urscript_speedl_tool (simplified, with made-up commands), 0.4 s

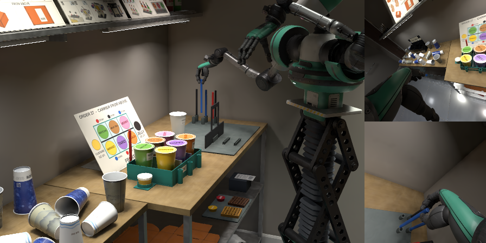R 110 487 2672, -10 99 9, -71 -14 69, 5, tips 15 39 123, 24 59 124, 6 60 125, -10 40 63, -21 39 56. L 256 224 1650, 0 100 0, 94 0 35, 96, tips 15 12 123, 21 -106 124, 4 -106 125, -13 -107 122, -28 -104 102. Base. Camera 754, 0 26 97, 100 1 0

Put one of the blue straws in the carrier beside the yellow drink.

right: speedl(in_tool([0.225, -0.033, -0.117, -0.04, 0.02, -0.17]), a=5)
right: rq_move(254)
right: set_thumb([0.000, 0.000, 0.000])
right: set_index([0.000, 0.000, 0.000])
right: set_middle([0.000, 0.000, 0.000])
right: set_ring([0.000, 0.000, 0.000])
right: set_little([0.000, 0.000, 0.000])
left: speedl(in_tool([0.000, 0.000, 0.000, 0.00, 0.00, 0.00]), a=5)
left: rq_move(0)
left: set_thumb([0.000, 0.000, 0.000])
left: set_index([0.000, 0.000, 0.000])
left: set_middle([0.000, 0.000, 0.000])
left: set_ring([0.000, 0.000, 0.000])
left: set_little([0.000, 0.000, 0.000])
set_base([0.000, 0.000, 0.000])
